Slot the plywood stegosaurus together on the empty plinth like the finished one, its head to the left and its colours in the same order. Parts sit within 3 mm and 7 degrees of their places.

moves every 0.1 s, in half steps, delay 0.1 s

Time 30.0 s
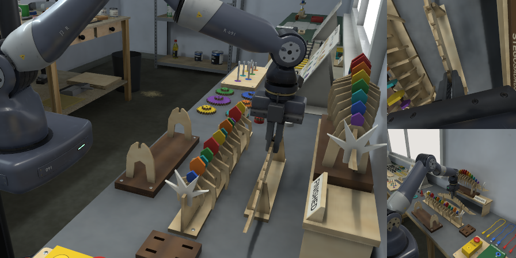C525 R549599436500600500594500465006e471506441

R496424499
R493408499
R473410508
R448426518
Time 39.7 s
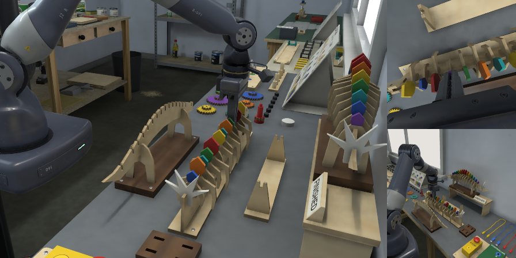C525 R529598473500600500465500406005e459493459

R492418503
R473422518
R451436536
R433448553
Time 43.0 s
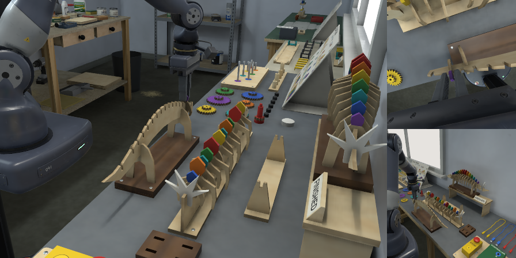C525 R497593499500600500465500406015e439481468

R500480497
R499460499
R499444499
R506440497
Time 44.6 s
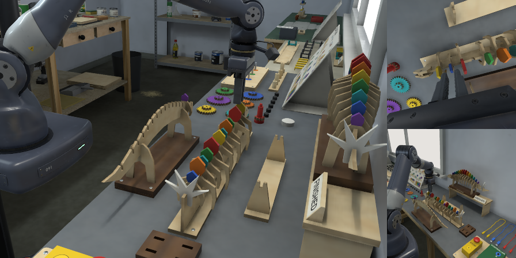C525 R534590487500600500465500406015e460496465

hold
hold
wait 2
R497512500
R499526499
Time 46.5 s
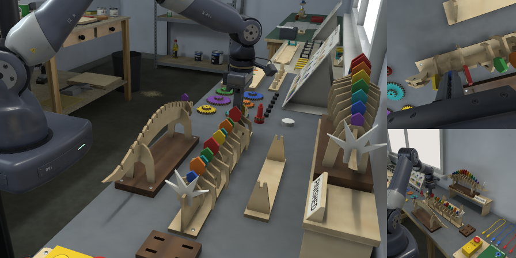C525 R534600487500600500465500406005e463499466

R499456499
R499430499
R496416499
R480420501
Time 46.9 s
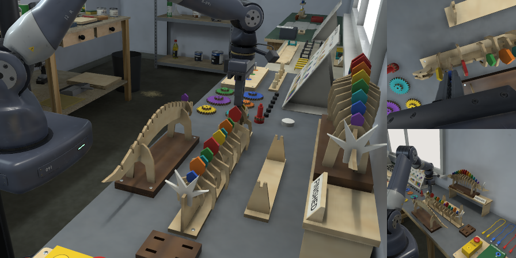C525 R534589487500600500465500406005e461496465

R463432505
R437452510
R413470513
R402478516
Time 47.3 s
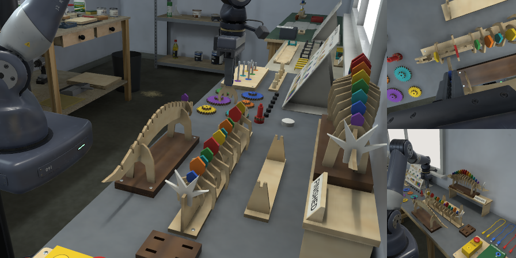C525 R524576489500600500465500406005e451488464

R403482515
R404488513
R407496513
R431514510
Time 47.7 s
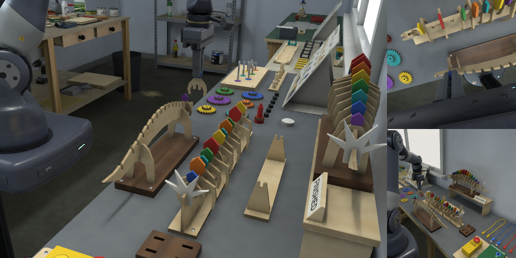C525 R503573492501600500465500406005e435478462

R458532505
R480540501
R494532500
R499518499
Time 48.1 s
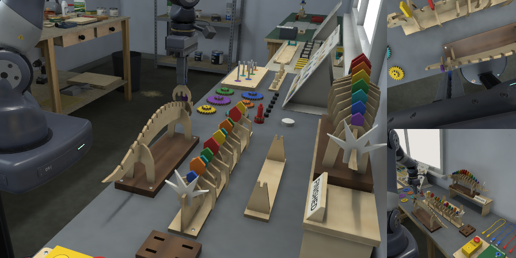C525 R495580493500600500465500406005e430476462

hold
hold
hold
R500504500
R500512500
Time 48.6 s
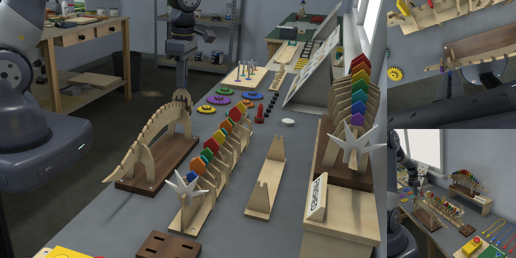C525 R495582493500600500465500406005e431476463

R499518499
R497520497
R497524497
R499526499
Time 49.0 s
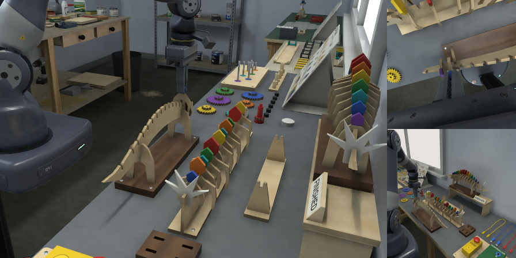C525 R495586493500600500465500406005e433477464

R499522499
R499518499
hold
hold
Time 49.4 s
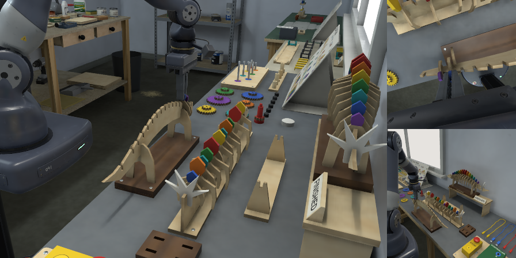C525 R495591493500600500465500406005e436479465

hold
R499498499501500499510
hold
R497500497500500500500
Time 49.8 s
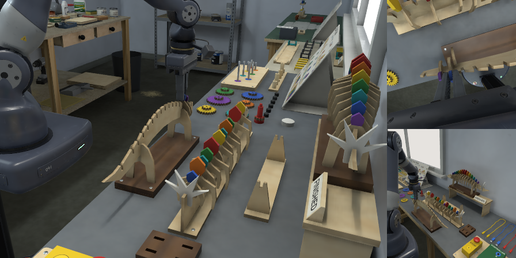C525 R495591493501600500465501406013e436479465

hold
R499496499
R499478499
R499460499
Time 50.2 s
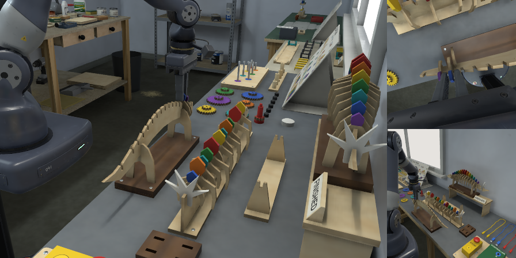C525 R495590493500600500465500406015e436478465

R500444497
R504440493
R514456472
R529482450
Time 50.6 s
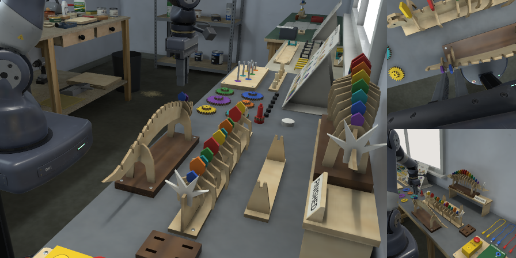C525 R496579492501600500465500406015e430476462

R541502432
R546514420
R550520416
R550520416
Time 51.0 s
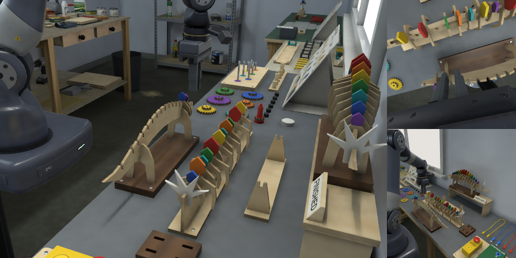C525 R505580477500600500465500406015e434477458

R550518416
R548518417
R543518426
R537518436
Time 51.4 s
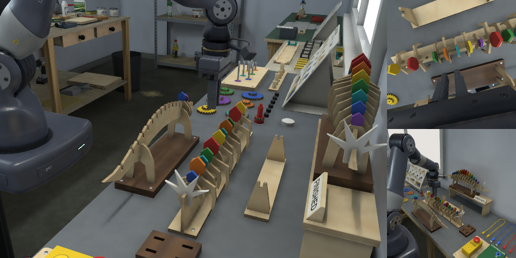C525 R516584459500600501465501406015e443481452

R522520461
R509522481
R501514496
hold
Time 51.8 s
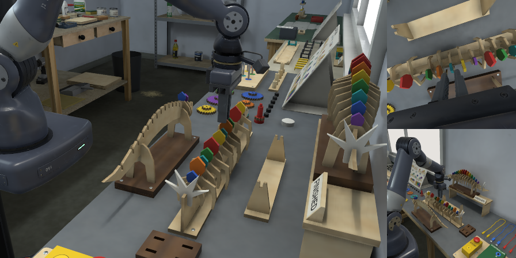C525 R521589452500600500465500406015e449484449

hold
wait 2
R499514499
R499528499
R499536499
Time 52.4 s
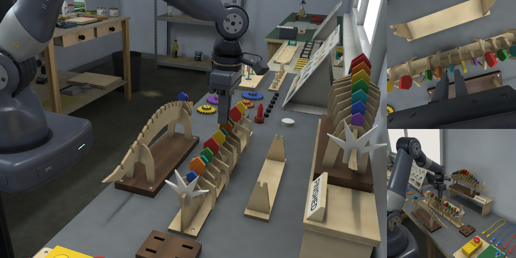C525 R521590452501600500465500406015e450485449

R497536500
R497530500
R497522497
R497510497
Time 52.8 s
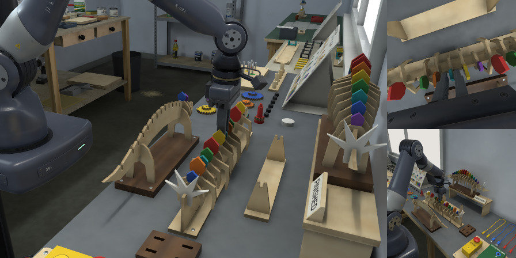C525 R521598452500600500465500406015e454488449

hold
hold
R499498499500500500485
hold
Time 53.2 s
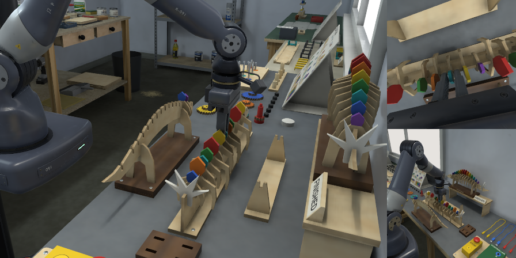C525 R521599452500600500465500406014e455488449

hold
hold
hold
hold
R497476500
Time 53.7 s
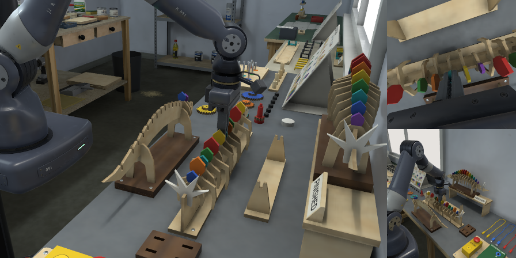C525 R521599452500600500465500406005e455488449

R497450500
R497422500
R493406505
R481402521
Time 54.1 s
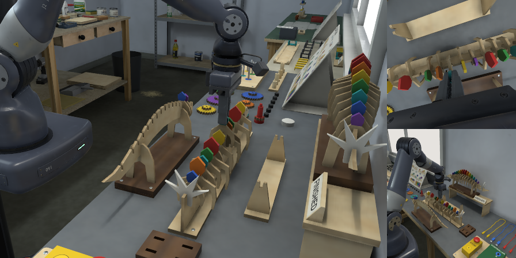C525 R521587452501600500465500406005e450485449

R466410540
R453430557
R442452569
R436470579
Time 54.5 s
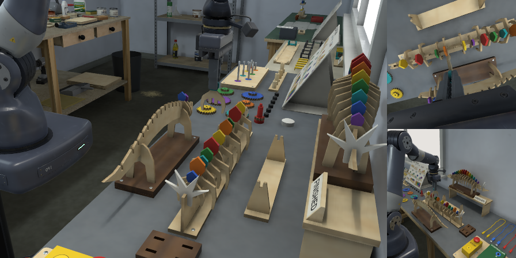C525 R513570462501600500465500406005e438478452

R433484582
R432496584
R437508578
R452532559
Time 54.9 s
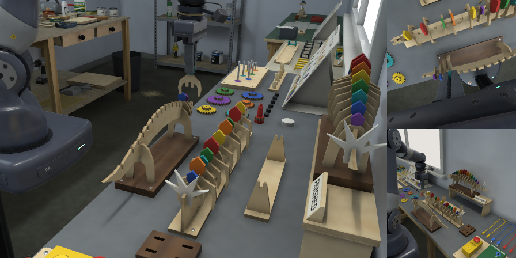C525 R499567480501600500465500406005e426473456

R468552538
R484552518
R493540505
R499520499
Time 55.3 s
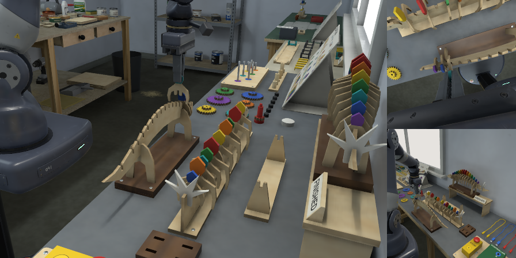C525 R493577488500600500465500406005e426474459

R500506497
hold
hold
R499504499
R501512499
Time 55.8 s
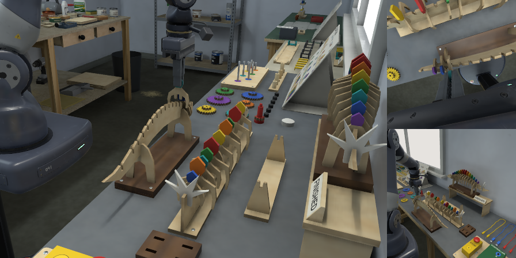C525 R493579488500600500465500406005e427474460

R501518499
R499522499
R497524497
R499526499
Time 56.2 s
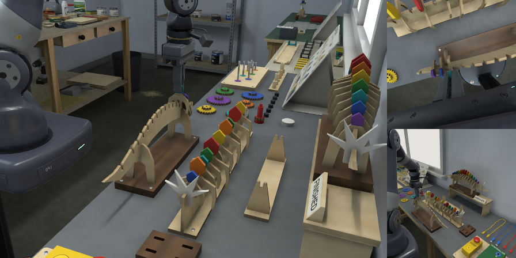C525 R493584488500600500465500406005e430475461

R499524499
R499516499
R499508499
hold
